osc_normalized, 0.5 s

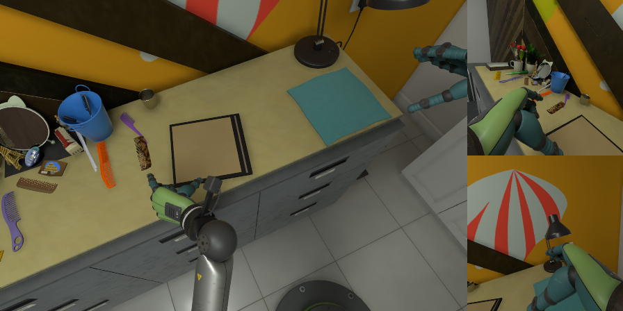R 504 -226 334, 68 46 -57, 70 -64 32, 96, tips 15 -12 123, 21 106 124, 4 106 125, -13 107 122, -28 104 102. L 645 278 144, 72 -29 -63, -50 -84 -18, 72, tips 15 12 123, 15 -106 123, 6 -43 75, -10 -40 66, -21 -39 60. Camera 335 255 742, 43 -19 -88, -48 -88 -4

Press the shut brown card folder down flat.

done
